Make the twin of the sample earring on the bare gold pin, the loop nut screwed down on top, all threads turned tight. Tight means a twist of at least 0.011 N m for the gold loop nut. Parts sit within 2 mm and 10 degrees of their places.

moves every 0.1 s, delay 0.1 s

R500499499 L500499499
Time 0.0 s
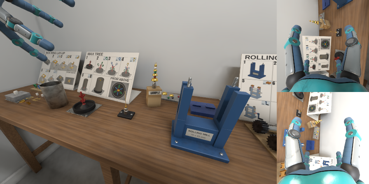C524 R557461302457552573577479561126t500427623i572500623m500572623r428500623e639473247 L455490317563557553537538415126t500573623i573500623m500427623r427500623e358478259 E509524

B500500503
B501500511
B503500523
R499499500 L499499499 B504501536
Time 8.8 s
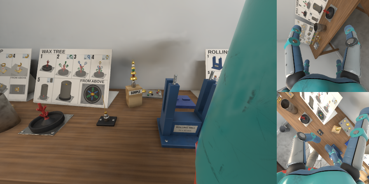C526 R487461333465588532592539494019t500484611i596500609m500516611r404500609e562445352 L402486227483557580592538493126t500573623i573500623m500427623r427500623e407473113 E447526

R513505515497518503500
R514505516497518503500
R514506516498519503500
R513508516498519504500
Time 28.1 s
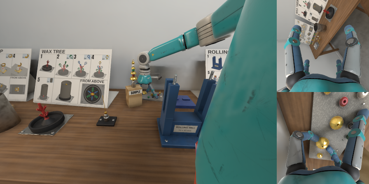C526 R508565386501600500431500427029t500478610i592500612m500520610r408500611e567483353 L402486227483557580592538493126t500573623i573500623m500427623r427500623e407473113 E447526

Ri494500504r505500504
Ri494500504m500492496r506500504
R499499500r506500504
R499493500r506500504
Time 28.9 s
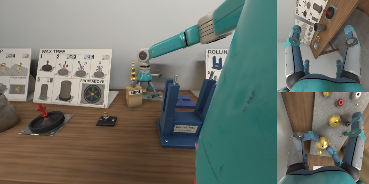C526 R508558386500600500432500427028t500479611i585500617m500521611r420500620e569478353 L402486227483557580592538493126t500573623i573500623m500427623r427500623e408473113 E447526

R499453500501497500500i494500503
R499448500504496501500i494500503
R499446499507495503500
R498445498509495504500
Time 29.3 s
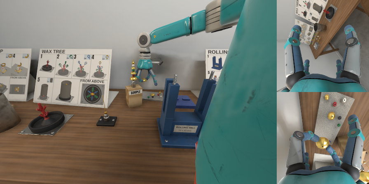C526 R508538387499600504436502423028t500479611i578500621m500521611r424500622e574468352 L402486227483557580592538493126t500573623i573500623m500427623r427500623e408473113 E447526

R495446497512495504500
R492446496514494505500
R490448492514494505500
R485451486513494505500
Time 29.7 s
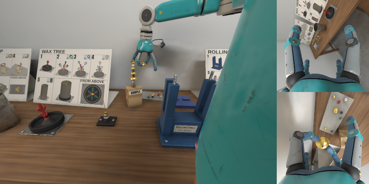C526 R505516386490597522442512420028t500479611i576500622m500521611r424500622e579457349 L401486227483557580592538493126t500573623i573500623m500427623r427500623e407473113 E447526

R480456480511494505500
R475465473506493504500
R471476466500493502500e482500507
R469488460493493498500e473505511
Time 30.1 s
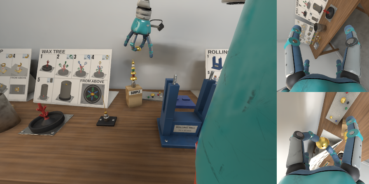C526 R496499376482593533448519417028t500479611i576500622m500521611r424500622e576455350 L402486227483557580592538493126t500573623i573500623m500427623r427500623e407473113 E447526

R470497457488494495500
R472505456486494493500
R474511456486494492500
R476516456488494491500
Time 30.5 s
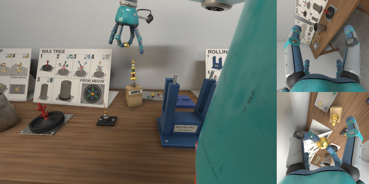C526 R482499355489598513459507409028t500479611i576500622m500521611r424500622e560459355 L402486227483557580592538493126t500573623i573500623m500427623r427500623e407473113 E447526

R477520457490494492500
R479524458492495493500
R481527461494496495500
R484527466497496497500
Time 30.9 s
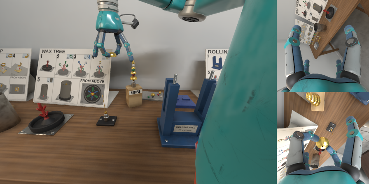C526 R474508339498600502465501406028t500479611i576500622m500521611r424500622e544467356 L402486227483557580592538493126t500573623i573500623m500427623r427500623e408473113 E447526

R487527471499497499500
R490524479500498500500
R493520486500498500500
R496513492
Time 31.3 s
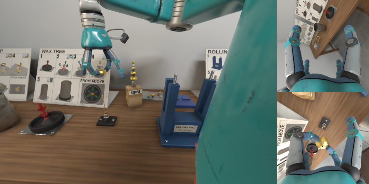C526 R469519328500600500469500405028t500479611i576500622m500521611r424500622e536474355 L402486227483557580592538493126t500573623i573500623m500427623r427500623e407473113 E447526

R498507496
R500503499
hold
hold
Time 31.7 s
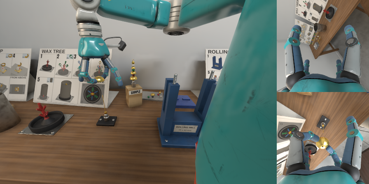C526 R468523327500600500470500405028t500479611i576500622m500521611r424500622e535475355 L402486227483557580592538493126t500573623i573500623m500427623r427500623e407473113 E447526

hold
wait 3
R501503499
R501508499
R502511499
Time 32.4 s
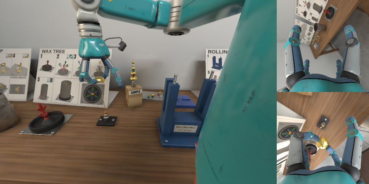C526 R468525326500600500470500405028t500479611i576500622m500521611r424500622e535476355 L402486227483557580592538493126t500573623i573500623m500427623r427500623e407473113 E447526

R502510499
R501507499
R501503499
R501501499
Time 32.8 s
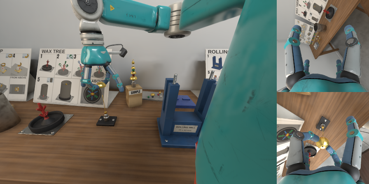C526 R468528326500600500470500405028t500479611i576500622m500521611r424500622e536478355 L402486227483557580592538493126t500573623i573500623m500427623r427500623e407473113 E447526

hold
hold
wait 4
R500500500
R501502500
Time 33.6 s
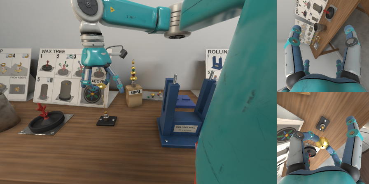C526 R468529326500600500470500405028t500479611i576500622m500521611r424500622e536478355 L402486227483557580592538493126t500573623i573500623m500427623r427500623e407473113 E447526

R501504499
R501505499
R500505499
R500504500
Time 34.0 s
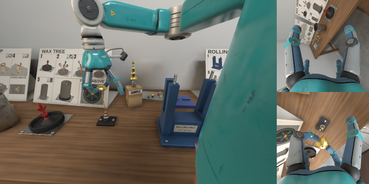C526 R468531326500600500470500405028t500479611i576500622m500521611r424500622e536479354 L402486227483557580592538493126t500573623i573500623m500427623r427500623e407473113 E447526

R501504500
R501505500
R501505499
R501504499
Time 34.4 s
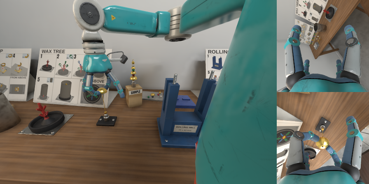C526 R468534326500600500470500405028t500479611i576500622m500521611r424500622e536480354 L402486227483557580592538493126t500573623i573500623m500427623r427500623e407473113 E447526

R500503500
R500503500
R500502500
R501502500
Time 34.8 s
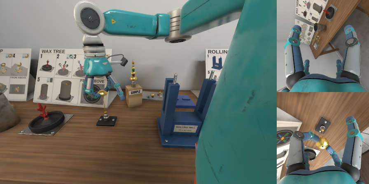C526 R468536326500600500470500405028t500479611i576500622m500521611r424500622e536481354 L402486227483557580592538493126t500573623i573500623m500427623r427500623e407473113 E447526

R501501500
R501501499
R500501499
R500502500
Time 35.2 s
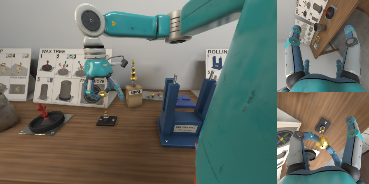C526 R468537326500600500470500405028t500479611i576500622m500521611r424500622e536482354 L402486227483557580592538493126t500573623i573500623m500427623r427500623e407473113 E447526

R501503500
R501504500
R501504500
R501505500
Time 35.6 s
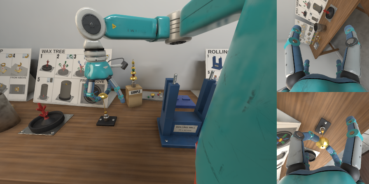C526 R468538326500600500470500405028t500479611i576500622m500521611r424500622e536483354 L402486227483557580592538493126t500573623i573500623m500427623r427500623e407473113 E447526

R501505500
R501505500
R500504500
R500504500
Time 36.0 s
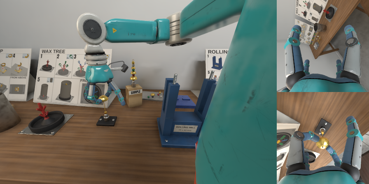C526 R468541326500600500470500405028t500479611i576500622m500521611r424500622e536484354 L402486227483557580592538493126t500573623i573500623m500427623r427500623e407473113 E447526

R501505500
R501505500
R501505500
R501505499
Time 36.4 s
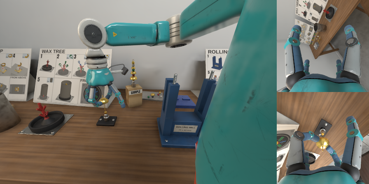C526 R468543326500600500470500404028t500479611i576500622m500521611r424500622e536486353 L402486227483557580592538493126t500573623i573500623m500427623r427500623e407473113 E447526

R501505500
R500504500
R500504500
R501505500
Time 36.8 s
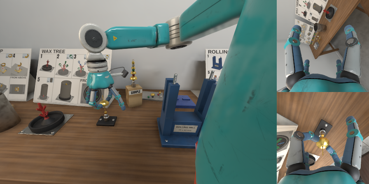C526 R468546326500600500470500405028t500479611i576500622m500521611r424500622e536487353 L402486227483557580592538493126t500573623i573500623m500427623r427500623e407473113 E447526

R501505500
R501504500
R501504500
R501505500
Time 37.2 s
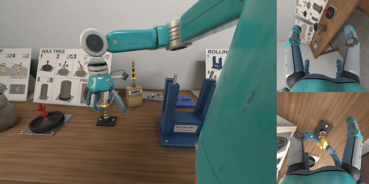C526 R468548326500600500470500405028t500479611i576500622m500521611r424500622e536488353 L402486227483557580592538493126t500573623i573500623m500427623r427500623e407473113 E447526

R501505500
R501505500
R501505500
R501505500
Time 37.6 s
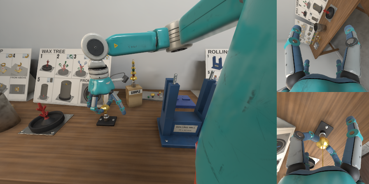C526 R468551326500600500470500404028t500479611i576500622m500521611r424500622e537489352 L402486227483557580592538493126t500573623i573500623m500427623r427500623e407473113 E447526

R500505500
R500505500
R501504500
R501502499
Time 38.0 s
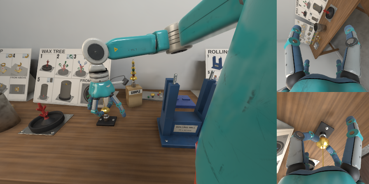C526 R468553326500600500470500404028t500479611i576500622m500521611r424500622e536491352 L402486227483557580592538493126t500573623i573500623m500427623r427500623e407473113 E447526

R501502500
R501502500
R501501500
R501501500
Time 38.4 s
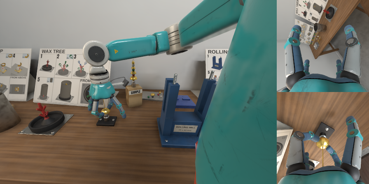C526 R468554326500600500470500404028t500479611i576500622m500521611r424500622e536491352 L402486227483557580592538493126t500573623i573500623m500427623r427500623e407473113 E447526

R501499500
hold
Rm500490495r500500499
hold
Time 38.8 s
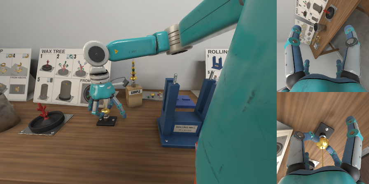C526 R468554326500600500470500404027t500480610i576500622m500520611r424500622e537491352 L402486227483557580592538493126t500573623i573500623m500427623r427500623e407473113 E447526

hold
R500499500
Rt500502499m500495498
Rt500500499m500499500
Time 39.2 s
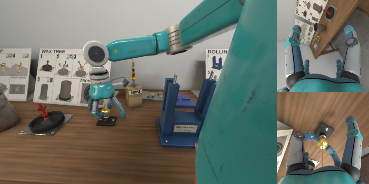C526 R468554326500600500470500404027t500480611i576500622m500520611r424500621e536491352 L402486227483557580592538493126t500573623i573500623m500427623r427500623e407473113 E447526

Rt500498500m500502500r501500501
Rt500497500m500503500
Rt500496501m500504500
Rt500495500i506500497m500505500r494500497
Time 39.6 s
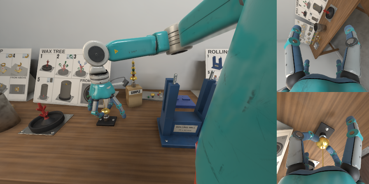C526 R468554326500600500470500404033t500477611i576500622m500523611r425500622e536491352 L402486227483557580592538493126t500573623i573500623m500427623r427500623e407473113 E447526

Rt500496500i513500493r488500494
Rt500497500i514500492m500503500r488500494
Ri513500492r489500493
Ri509500493r490500492
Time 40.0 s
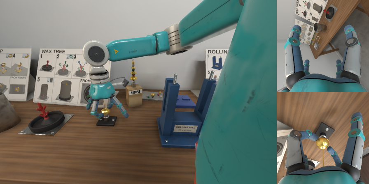C526 R468554326500600500470500404040t500473611i590500613m500527611r412500615e536491352 L402486227483557580592538493126t500573623i573500623m500427623r427500623e407473113 E447526

R501498499i507500494r492500494
Rr492500493
R500495500
R500490500r497500497
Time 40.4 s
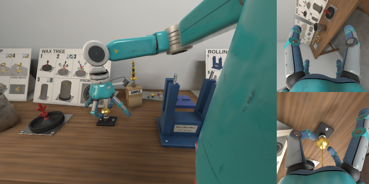C526 R468553326500600500470500404040t500473611i596500609m500527611r405500609e536491352 L402486227483557580592538493126t500573623i573500623m500427623r427500623e407473113 E447526

R500482500t500509500m500492500
R500473500t500502499m500497499
R500464499t500507497i497500503m500489495r503500503
R501457499t500503500i501500500m500495500r499500500
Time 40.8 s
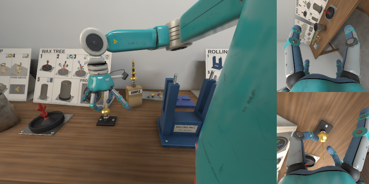C526 R468544326500600500470500404031t500477610i596500609m500522610r404500609e536486353 L402486227483557580592538493126t500573623i573500623m500427623r427500623e407473113 E447526

R501451502500501500500t500502501
R501448506500504500500t500501502m500498503
R504448513500506501500t500503501m500498501
R508450520501508502500
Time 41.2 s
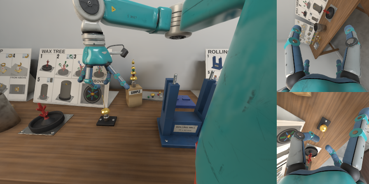C526 R469522329499600500466500406024t500481611i595500610m500518611r405500610e538475355 L401486227483557580592538493126t500573623i573500623m500427623r427500623e407473113 E447526

R514454526503509504500t500505497i500500499m500491495r500500499
R519458530505510506500t500502500i501500499m500499500r499500499
R524464531507510508500t500504498i500500499m500494497r500500499
R528469531509511510500t500499501i503500497m500503502r497500497
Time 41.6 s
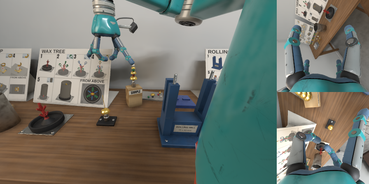C526 R478503343489599509451503413014t500485610i593500611m500513609r407500611e551465356 L402486227483557580592538493126t500573623i573500623m500427623r427500623e408473113 E447526

R533475531511512510500t500499501
R538480530511512509500i503500497m500504502r497500497
R541488527511512507500
R544496526510513505500
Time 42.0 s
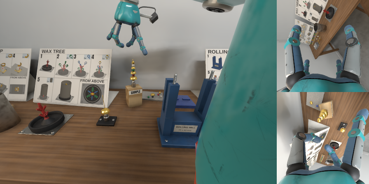C526 R491497355481595525437508423018t500484611i593500612m500516611r407500612e574455351 L402486227483557580592538493126t500573623i573500623m500427623r427500623e407473113 E447526

R545506524506513503500
R544515522500513500500i505500495
R540525519495513497500r495500495
R535532517490513495500
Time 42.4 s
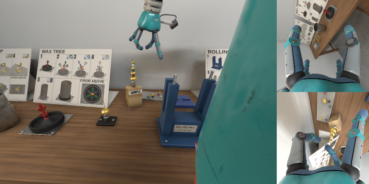C526 R510503365485594530423508437019t500484611i593500612m500516611r408500612e590446341 L402486227483557580592538493126t500573623i573500623m500427623r427500623e407473113 E447526

R530538516487512495500i503500497
R526541515487512496500i503500497r497500497
R522544514487511496500r497500497
R519546514487511497500
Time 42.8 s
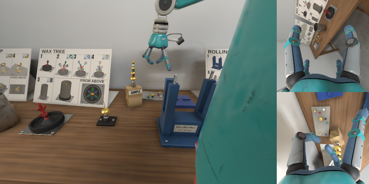C526 R521521371496599513413503450019t500484611i593500612m500516611r407500611e590448341 L402486227483557580592538493126t500573623i573500623m500427623r427500623e407473113 E447526

R516548513489511498500
R514549513492510498500
R511546512495508499500
R508542510498507499500e492521508
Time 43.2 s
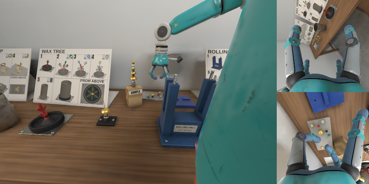C526 R527542376499600500407500463019t500484611i593500612m500516611r407500612e587459346 L402486227483557580592538493126t500573623i573500623m500427623r427500623e407473113 E447526

R506535508500505500500e491517507
R503526506501504500500
R502518504
R501511502
